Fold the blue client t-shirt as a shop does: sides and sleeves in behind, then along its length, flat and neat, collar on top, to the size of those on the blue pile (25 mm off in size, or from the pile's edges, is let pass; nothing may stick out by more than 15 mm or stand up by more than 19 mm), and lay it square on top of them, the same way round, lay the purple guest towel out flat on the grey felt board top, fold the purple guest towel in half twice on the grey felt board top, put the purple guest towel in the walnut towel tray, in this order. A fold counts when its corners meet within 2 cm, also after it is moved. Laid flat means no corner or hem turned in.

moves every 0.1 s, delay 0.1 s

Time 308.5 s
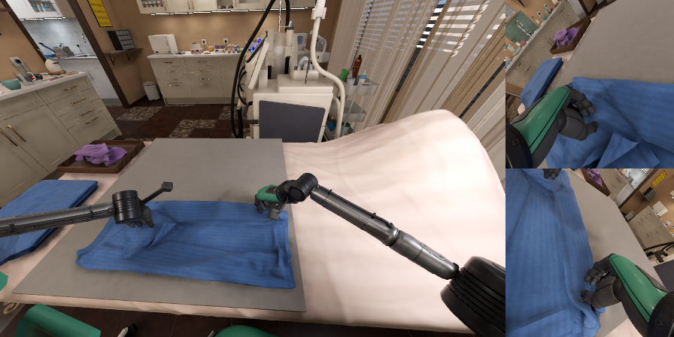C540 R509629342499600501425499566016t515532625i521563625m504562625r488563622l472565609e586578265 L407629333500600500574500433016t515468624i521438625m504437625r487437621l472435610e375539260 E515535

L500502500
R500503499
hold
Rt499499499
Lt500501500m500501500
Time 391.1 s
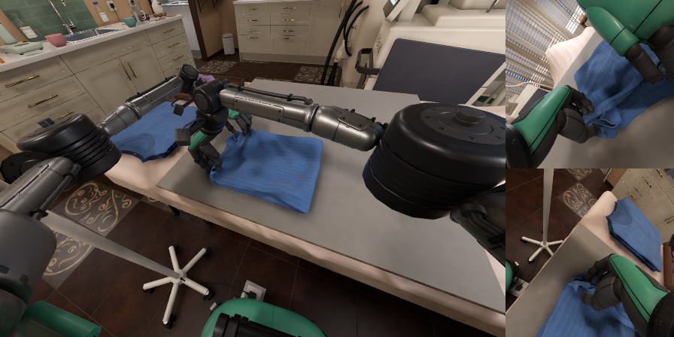C548 R465590335522597491411524538026t515527625i521567626m504567626r487568622l472570609e544536282 L483591376525596513411518542026t515474624i521433626m504432626r488432622l472430609e422545306 E515535

R498499500501500502500t500494500i500505500m500505500r500505500l500505500 L498499501t500505500i500495500m500496500r500496500l500495500
R498500500501500502500t500499500i500501500m500501500r500501500l500501500 L498499501501499501500t500502500i500499500m500499500r500499500l500498500
R498500500501500502500t500494500i500505500m500505500r500505500l500506500 L498499500501499501500t500505500i500495500m500495500r500495500l501495500
R499499500500500502500t501499500i500501500m500501500r500501500l500501500 L499499500500500502500t500502500i500499500m500498500r500498500l501499500
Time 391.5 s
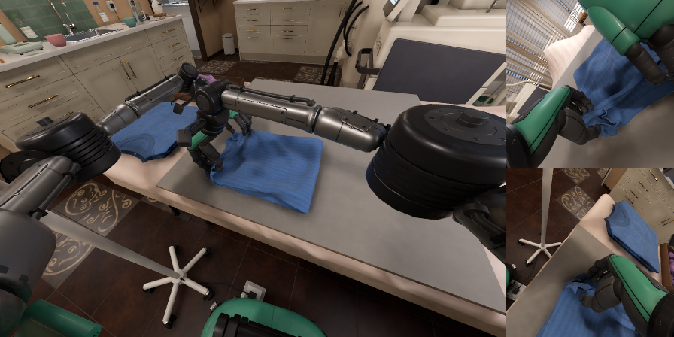C548 R464590335519598492410521539033t514523625i521571626m504571626r487572622l472573609e546536282 L482591376524596513411516542034t515478624i521428626m504429626r488428622l472426609e422544306 E515535

R499499500500500502500t501495500i500505500m500505500r500505500l500505500 L499499501500500502500t500505500i500496500m500495500r500495500l500496500
R499500501501500502500t500499500i500501500m500501500r500501500l500501500 L499499501t500502500i500499500m500498500r500499499l500499500
Rt500496500i500504500m500504500r500504500l500504500 Lt500503500i500497500m500497500r500497499l500497500
Lr500498500
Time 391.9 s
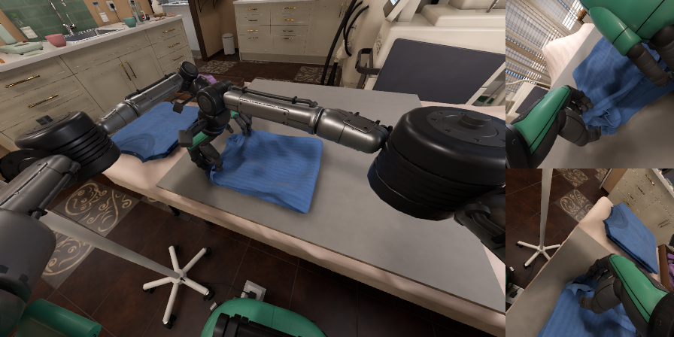C548 R464590336516598493409518539041t515519625i521575626m504575626r487576622l472578609e546537283 L481590376521597513410514542042t515482624i521425626m504424626r488424621l473422609e422544306 E515535

L500499499500500501500
hold
L500500500
hold
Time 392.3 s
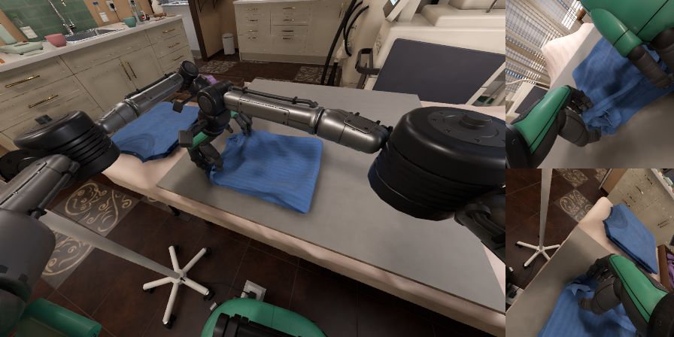C548 R464590336516598493409518539046t515517625i521577626m504578626r487578622l472580609e547537283 L481590376521597513410513542045t515483624i521423626m504423626r487422622l473421609e422544306 E515535

hold
hold
R500495500 L500495499
R500491500 L500491499
R500485499 L500485500
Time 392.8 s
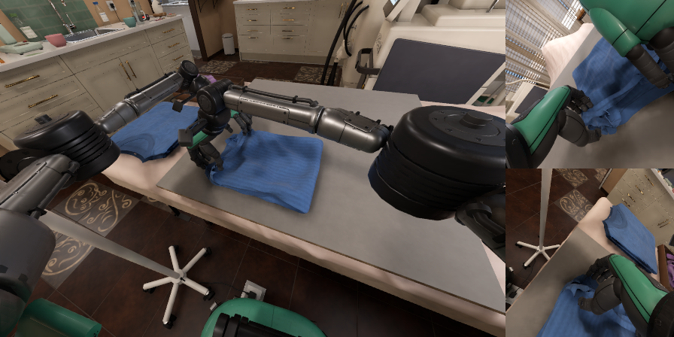C548 R464589336516598493409518539046t515517625i521577626m504578626r487578622l472580609e547537283 L481589376521597513410513542045t515483624i521423626m504423626r487422622l473421609e422543306 E515535

R501483499500500501500t500502500i500498500m500498500r500498500l500498500 L501483500t500498500i500501500m500501500r500502500l500501500
R503485499501500502500 L503485499500500501500m500502500
R505491498501500503500t500504500i500497500m500496500r500497500 L505491498499500503500t500497500i500504500m500503500r500503500
R506497497501500504500t500504499m500498499r500497500l500497500 L507497497498499504500t500496499m500502499r500503500l500503500
